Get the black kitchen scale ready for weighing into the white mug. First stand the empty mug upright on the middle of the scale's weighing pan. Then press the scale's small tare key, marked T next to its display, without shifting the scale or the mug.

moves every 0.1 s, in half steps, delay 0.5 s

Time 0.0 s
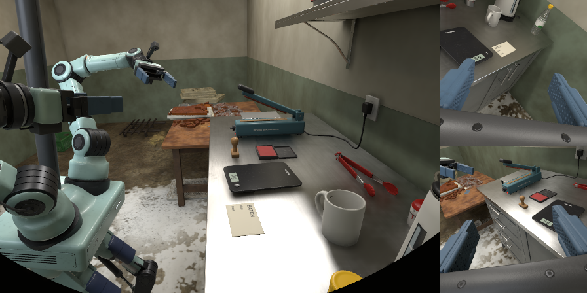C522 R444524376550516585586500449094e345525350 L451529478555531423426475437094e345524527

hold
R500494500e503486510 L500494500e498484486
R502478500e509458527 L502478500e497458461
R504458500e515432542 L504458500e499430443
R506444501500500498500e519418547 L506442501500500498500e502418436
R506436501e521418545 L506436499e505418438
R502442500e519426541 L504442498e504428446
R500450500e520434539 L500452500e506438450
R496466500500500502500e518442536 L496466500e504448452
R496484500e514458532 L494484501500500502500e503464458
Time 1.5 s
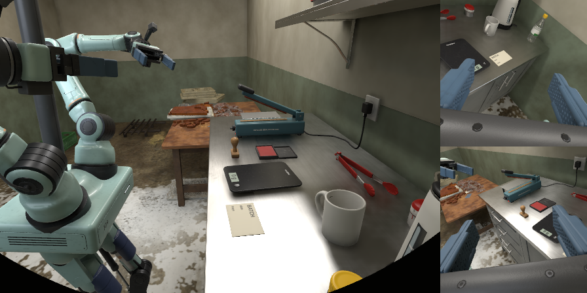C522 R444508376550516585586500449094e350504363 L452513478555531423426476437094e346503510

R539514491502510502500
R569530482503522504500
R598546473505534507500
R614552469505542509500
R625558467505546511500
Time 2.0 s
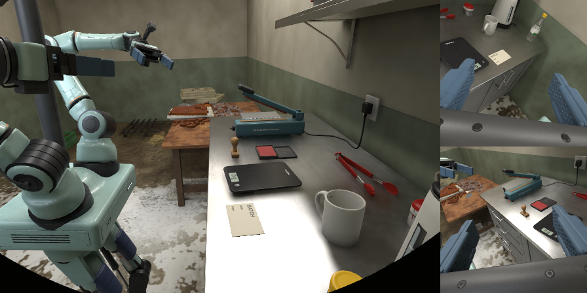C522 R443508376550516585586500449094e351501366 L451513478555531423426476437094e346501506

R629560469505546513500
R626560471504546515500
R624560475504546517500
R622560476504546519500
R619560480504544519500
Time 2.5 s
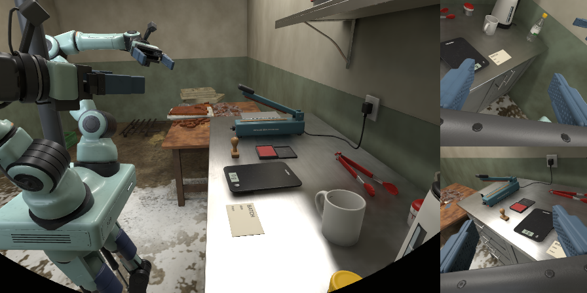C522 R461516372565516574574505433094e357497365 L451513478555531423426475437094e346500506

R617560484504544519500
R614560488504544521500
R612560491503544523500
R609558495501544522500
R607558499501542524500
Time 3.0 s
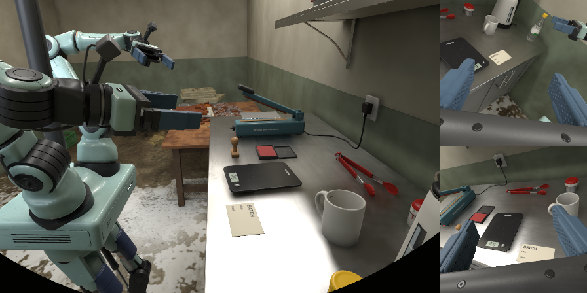C522 R488529366584523549547515413094e371493364 L451513478555531423426475437094e346500506

R603556500499542524500
R598554502499540524500
R594550505497538524500
R592550509497538524500
R591550511497538526500
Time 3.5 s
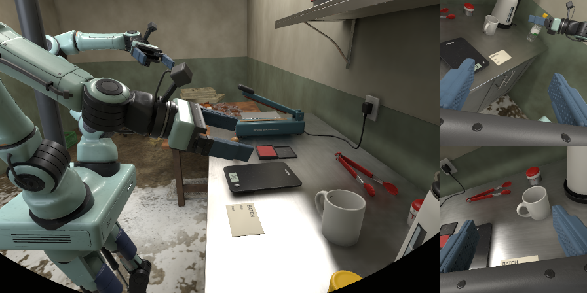C522 R513542364590537522514522403094e390491364 L451513478555531423426475437094e346500506

R591550513497538528500e617540528
R591550517495538528500e621552535
R586550520493538527500
R584550524493538527500
R577544527491534527500
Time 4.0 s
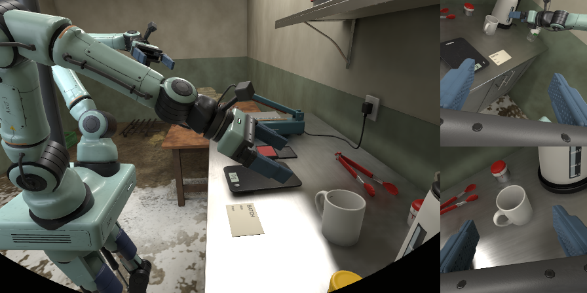C522 R534554364585553495482520404094e413493368 L451513478555531423426476437094e346500506

R570542524491532525500
R546530520494522517500
R523516511
hold
hold
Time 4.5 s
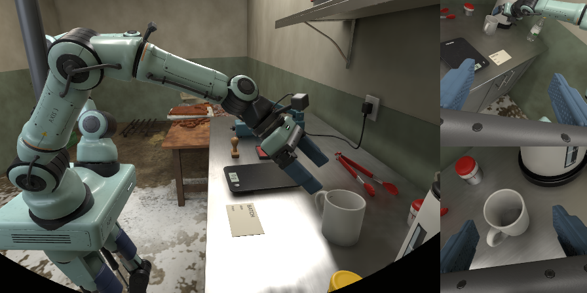C522 R553565368566569471453508412094e439504376 L451513478555531423426476437094e346500506

hold
R511524493
R520550486
R529576479
R533580480
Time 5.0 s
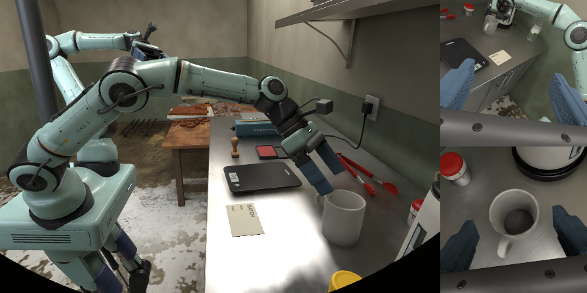C522 R560570371555574461442500419094e454517385 L451513478555531423426476437094e346500506

R528572481
R522556487
R511532491
hold
R502504500
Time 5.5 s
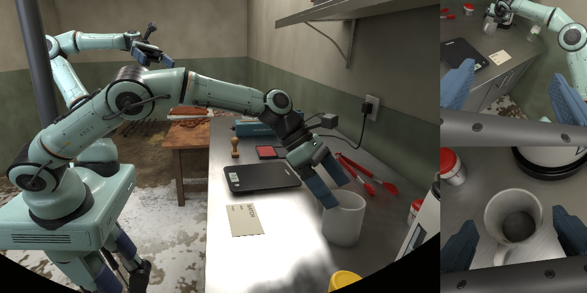C522 R564579369555574461442500419094e457521385 L451513478555531423426475437094e346500506

R500500500498500500470
hold
hold
hold
hold
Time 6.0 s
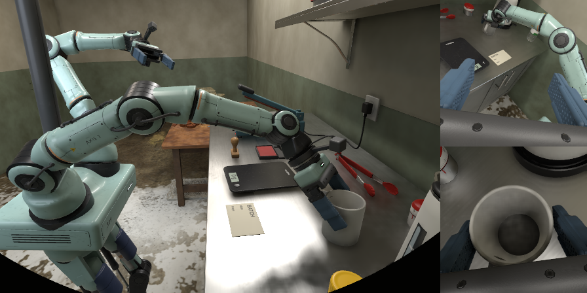C522 R567588367555573461442500419094e461529384 L451513478555531423426475437094e346500506

hold
hold
hold
R500498498500500500500
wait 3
R497476508
R492452519
R483428544500494500500
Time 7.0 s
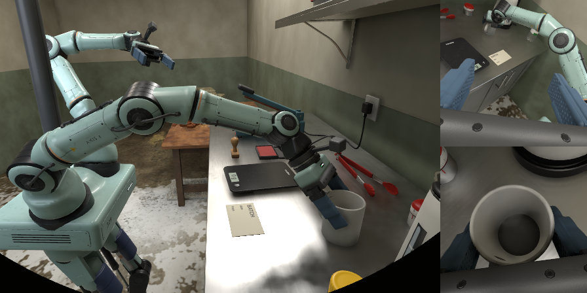C522 R567588367555573460442500419082e461529385 L451513478555531423426475437094e346500506

R469424571500488500500
R458440598500478500500
R449464619500470500500
R446486629500464500500
R444494630500462500500e453444519
R444498630500462500500e459452519
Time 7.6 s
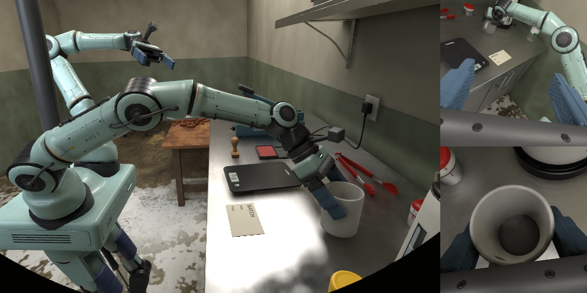C522 R566582369555573461442500418082e460526385 L451513478555531423426475437094e346500506

R444498630502462500500e463460520
R444500632500462500500e470468517
R444504632500464500500e476474519
R445510626500468500500e481482524
R448516615500474502500e488488531
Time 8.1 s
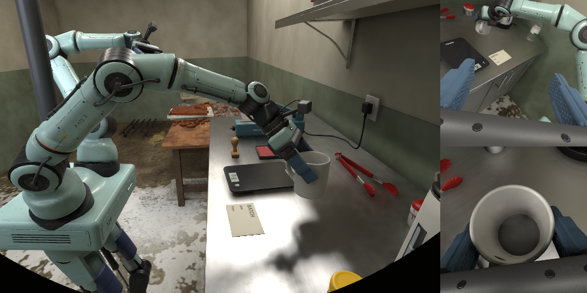C522 R556574394563573474462500408082e450511388 L451513478555531423426475437094e346500506

R459524590
R470526565 L500500500
R484518534500498500500
R492510515
hold
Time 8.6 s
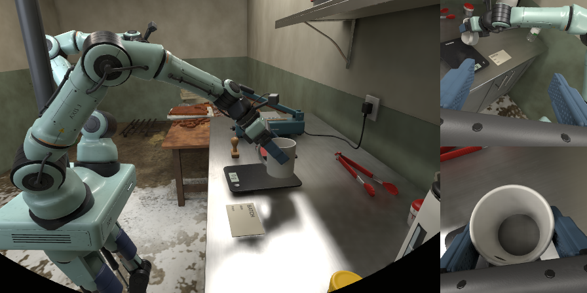C522 R544575422568573492488500401082e443504393 L451513478555531423426475437094e346500506

hold
R498506500
R498514500
R498518498
R498516498
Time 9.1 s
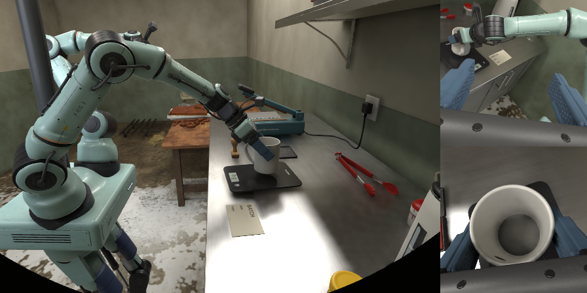C522 R538579436568574496495500400082e443504398 L451513478555531423426475437094e346500506

R498512500
R498512500500500500512
hold
hold
R500504500
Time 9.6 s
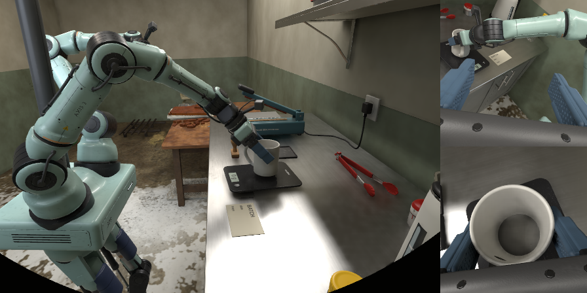C522 R537582436568574496495500400082e443504399 L451513478555531423426475437094e346500506

hold
hold
hold
hold
hold
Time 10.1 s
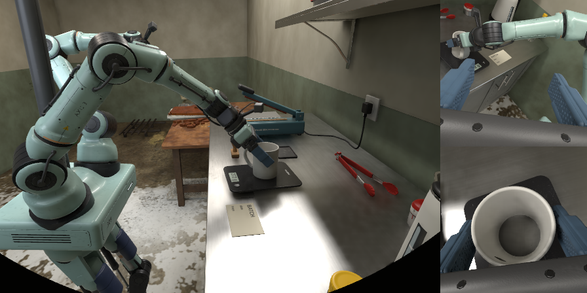C522 R537583436568573496495500400094e444505399 L451513478555531423426475437094e346500506

hold
R500502500
hold
hold
hold
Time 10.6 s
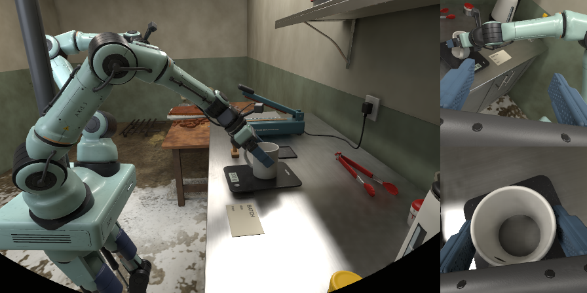C522 R537584436568573496495500400094e444505399 L451513478555531423426475437094e346500506

R484488500
R464474502
R441454503
R425446501
R416448494502502502500
R414464480501502506474
R431502457501504510500
R451540438500506514460
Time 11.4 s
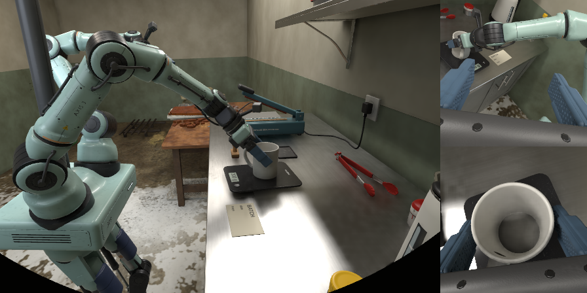C522 R535582436568573496495500400094e442503399 L452513478555531423426475437094e346500506

R472570430500508514460
R482578431500506514461
R488572448501504510500
R490560463
R494538481
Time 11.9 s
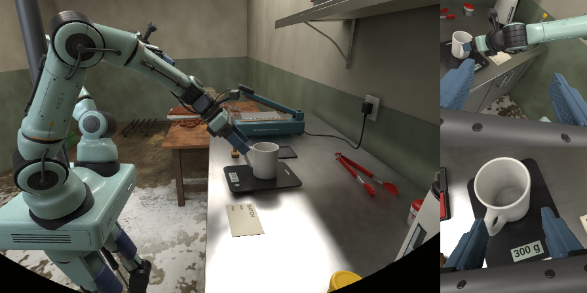C522 R518574433566575496494500400068e429495391 L451513478555531423426475437094e346500506

hold
R500504498
hold
hold
R500510498
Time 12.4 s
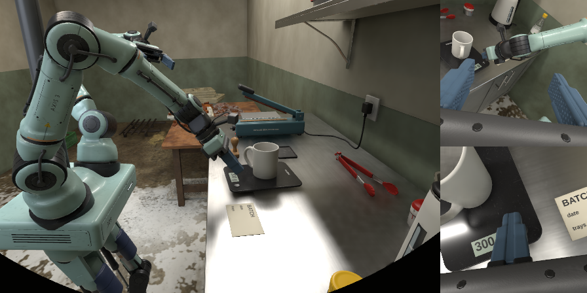C522 R513588420559580494490500400000e431496388 L451513478555531423426475437094e346500506

R502522498
R502528498
R502526500
R500522500
R500518500
hold
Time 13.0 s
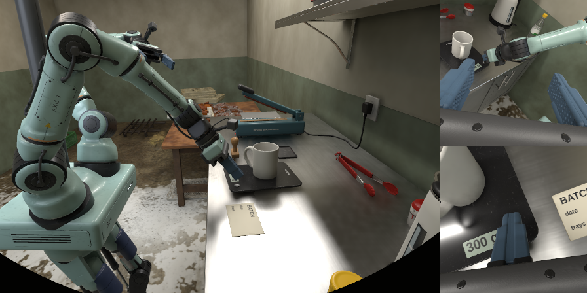C522 R513591419559580494490500400000e432496388 L451513478555531423426475437094e346500506

hold
hold
R498488500
R496464500500500502530
R486432500
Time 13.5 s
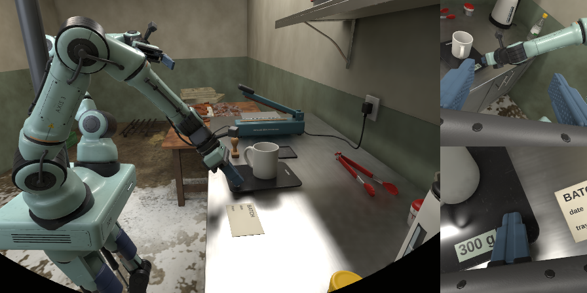C522 R514596419559580494490500401000e434498389 L451513478555531423426475437094e346500506

R473412503500500500540
R459404505500500500540
R453406504500500500536
R455416505
R461434503
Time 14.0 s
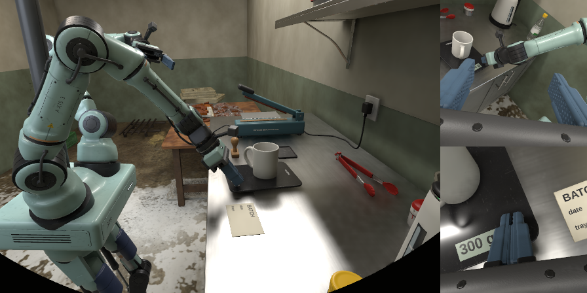C522 R513594419559581494490500401018e433497389 L451513478555531423426475437094e346500506

R475460503
R490480501
R498494500
hold
hold
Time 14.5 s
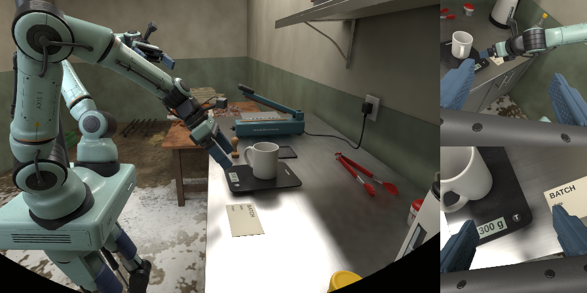C522 R505575419559580494490500401093e420491381 L451513478555531423426475437094e346500506

hold
hold
hold
hold
hold
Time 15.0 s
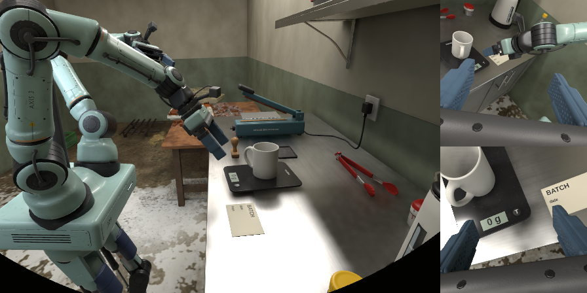C522 R502569420559581494490500401093e416490379 L451513478555531423426475437094e346500506

hold
hold
hold
hold
hold
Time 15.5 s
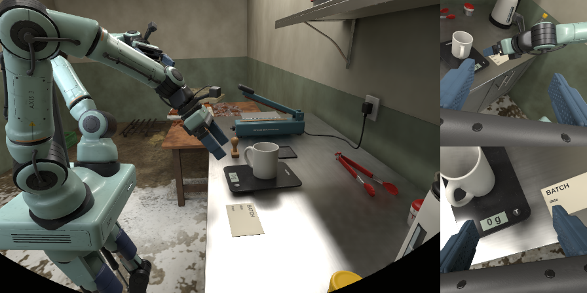C522 R502569420559581494490500401093e416490379 L451513478555531423426475437094e346500506

hold
hold
hold
hold
hold
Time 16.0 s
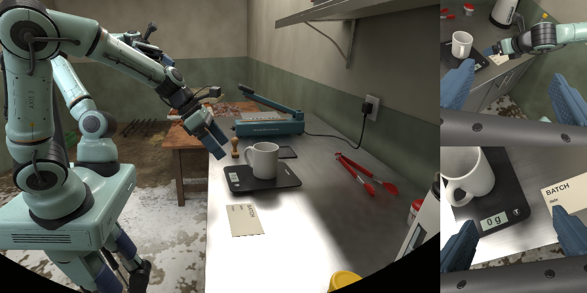C522 R502569420559581494490500401093e416490379 L451513478555531423426475437094e346500506

done
